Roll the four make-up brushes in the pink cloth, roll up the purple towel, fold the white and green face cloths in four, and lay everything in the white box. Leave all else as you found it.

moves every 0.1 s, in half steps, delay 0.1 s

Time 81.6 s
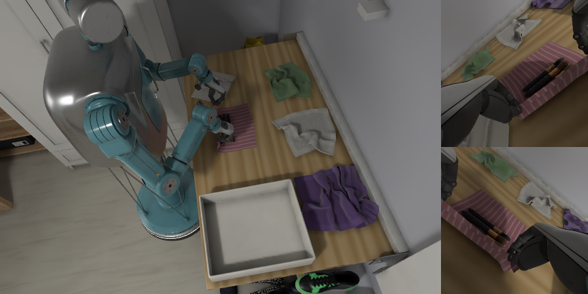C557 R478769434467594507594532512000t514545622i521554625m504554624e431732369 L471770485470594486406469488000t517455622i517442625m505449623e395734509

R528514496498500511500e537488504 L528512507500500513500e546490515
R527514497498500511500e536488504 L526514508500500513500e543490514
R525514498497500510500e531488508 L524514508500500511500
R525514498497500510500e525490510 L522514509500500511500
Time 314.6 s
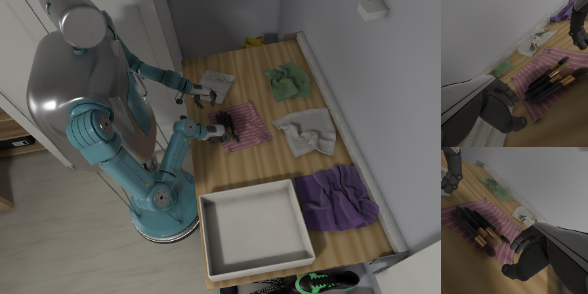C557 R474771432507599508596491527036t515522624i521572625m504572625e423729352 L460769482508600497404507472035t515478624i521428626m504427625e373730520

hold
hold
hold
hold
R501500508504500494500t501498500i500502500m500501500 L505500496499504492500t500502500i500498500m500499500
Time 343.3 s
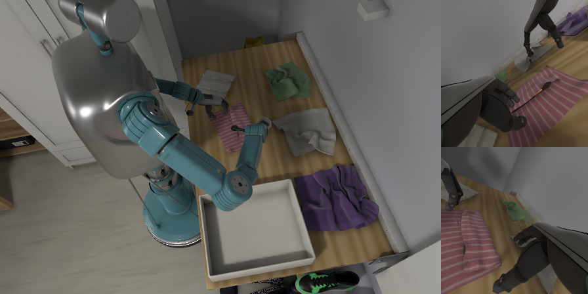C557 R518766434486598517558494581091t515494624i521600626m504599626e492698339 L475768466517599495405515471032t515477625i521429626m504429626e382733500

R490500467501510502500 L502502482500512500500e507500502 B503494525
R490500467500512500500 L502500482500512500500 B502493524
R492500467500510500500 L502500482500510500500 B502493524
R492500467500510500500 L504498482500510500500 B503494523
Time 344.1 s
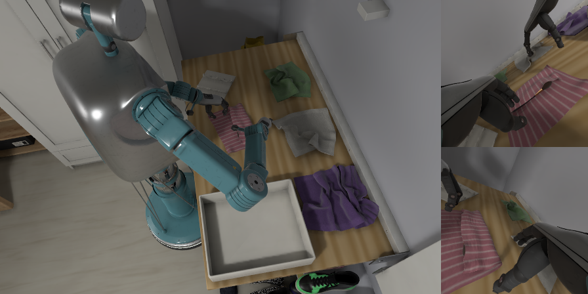C557 R518766433486598517558494581091t515494624i521600626m504599626e502695338 L475768465516599495405514471032t515477625i521429626m504429626e379733494

R494500472500508500500 L503500484500508500500 B502495520
R493500475500508500500 L503500486500508500500 B502495519
R494500477500508500500 L502500489500508500500 B502495518
R496502476500508500500 L502500489500508500500 B502496516
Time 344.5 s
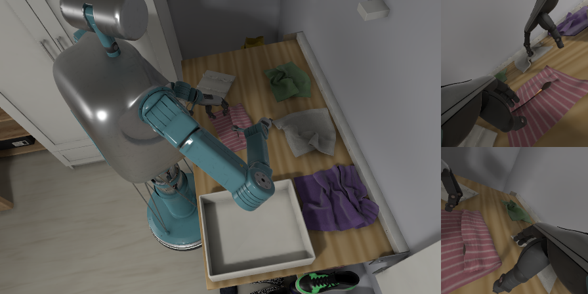C557 R518766433486598517559495581091t515494624i521600626m504599626e507693338 L475768465516599495405514472032t515477625i521429626m504429626e378733491

R496500476500506500500 L502500489500508500500 B502496515
R493500481500506500500 L501500491500506500500 B502496514
R496500482 L503500490500504500500 B502497513
R496500484500504500500 L503500490500504500500 B501497512
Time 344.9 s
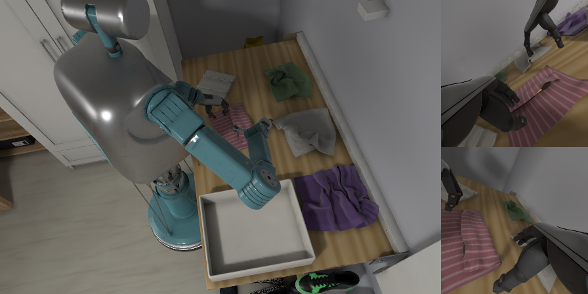C557 R518766433486598517558494581091t515494624i521600626m504599626e511692338 L475768465516599495405514472032t515477625i521429626m504429626e377733490

R495500487498504501500 L501500491500504500500 B501497511
R495500487500504500500 L499500492500504500500 B501498509
R498500488500504500500e502488495 L502500493500504500500 B501498507
R499500492e503490497 B501498506
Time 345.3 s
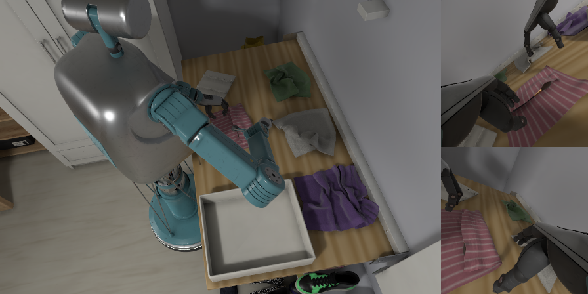C557 R518766433486598517558495581091t515494624i521600626m504599626e513690339 L475768465516599495405514472032t515477625i521429626m504429626e376733488

R500500494500502500500 L501500497500502500500 B501499505
L501500497
B500500501
hold
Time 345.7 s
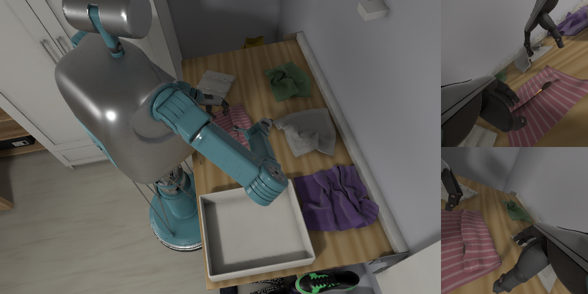C557 R518766434486598517558495581091t515494624i521600626m504599626e515689339 L475768465516599495405514472032t515477625i521429626m504429626e376733488

hold
R500500500
hold
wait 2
R500498500 L500504500e496506489
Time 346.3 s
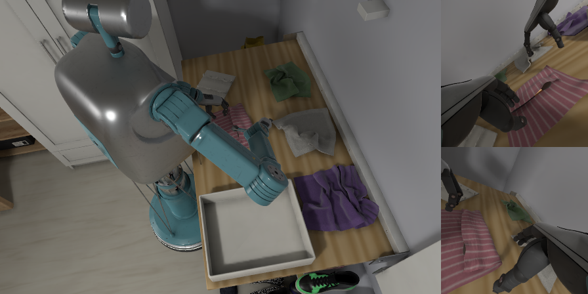C557 R518766433486598517558495581091t515494624i521600626m504599626e515689339 L475768465516599495405514472032t515477625i521429626m504429626e376733488

Re504502499 L500510500e491518469
Re506504498 L500520500e488532455
Re509508497 L500528500e488540455
Re511508496 L500534500e491544457
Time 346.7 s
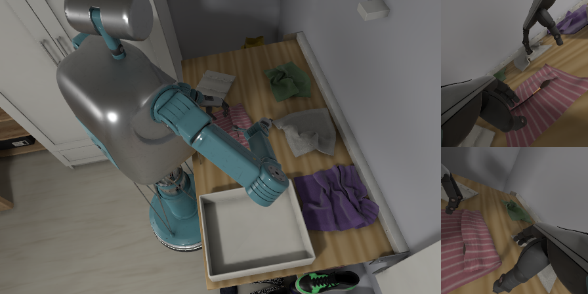C557 R518766433486598517558495581091t515494624i521600626m504599626e516690339 L475773465516599495405514472032t515477625i521429626m504429626e374738481

Re511508496 L500536500e492544460
Re509508497 L500534500e495540462
R500500500e508508497 L500530500e495532463
Re506506498 L500522500e496524465
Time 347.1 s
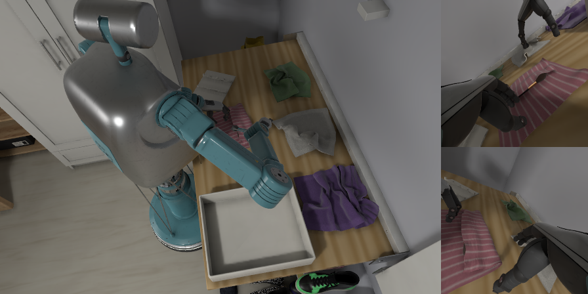C557 R518766434486598517558495581091t515494624i521600626m504599626e518692338 L475779465516599495405514472032t515477625i521429626m504429626e373747473

L500512500e497514467
Le498504475
hold
hold
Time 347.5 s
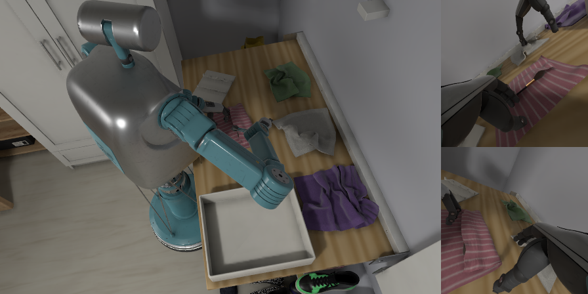C557 R518765433486598517558495581091t515494624i521600626m504599626e518692338 L475781465516599495405514472032t515477625i521429626m504429626e373748468

hold
hold
R505502509501494502500 L499500498501498502500
R512502517501486504500 L499500496499498504500i500501500m500501500e509502507
R521504529502478506500 L500500494499496509500e515502512
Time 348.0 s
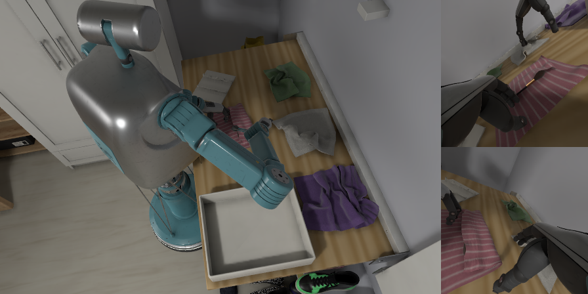C557 R519766435484597516555495584091t515494624i521600626m504599626e519693339 L475781465515599495405513471032t515477625i521429626m504429626e373748468

R524506536503472509500 L501500496501496510500
R523504541503470509500 L502498493501496510500e518500498
R521506541503470509500 L501500491499496509500t500499500
R519508540503470509500 L501500491499496509500
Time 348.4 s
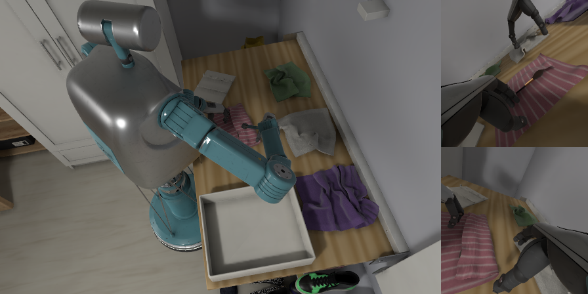C557 R522767442476596514539496592091t515494624i521600626m504599626e523696346 L475780464509600496405507468031t515477625i521430626m504430626e377748468

R514510540503470509500 L500500494500496506500
R507510538503470509500 L500500494499496504500
R503512539503470509500 L500500494499498504500
R501512538501470508500 L502500493
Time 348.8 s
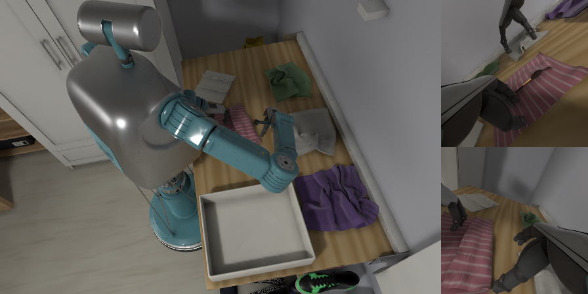C557 R525769450466594510519496598091t515494624i521600626m504599626e525702356 L475781462505600495406503466031t515476625i521430626m504430626e379748466

R496514537501472508500 L502502495
R492516537501472508500 L501502496
R490520538501472508500 L501504496
R489524536499472509500 L501504496
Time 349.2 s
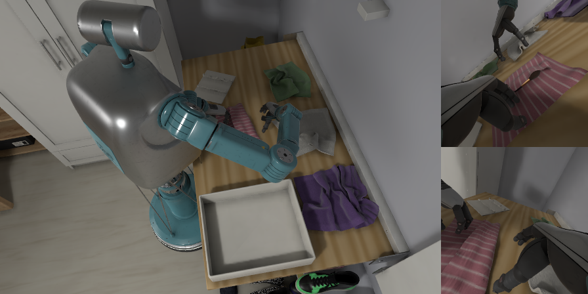C557 R523772458458591502496496600091t515494624i521600626m504599626e526709369 L475781461504600496406502466031t515476625i521430626m504430626e380748465

R488526536499474509500 L501506496
R483528536499474509500 L501506496
R481530535499476509500 L501506496
R483526529498480507500 L501504496
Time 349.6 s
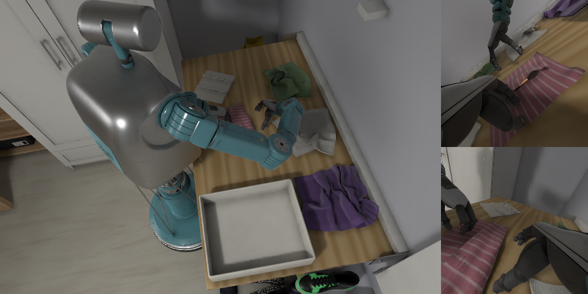C557 R520777465453588494479496598091t515494624i521600626m504599626e524715385 L475782460504600496406502466031t515476625i521430626m504430626e380748465

R486518520498486505500
R493508509499492503500 L501502497
R497504503
hold
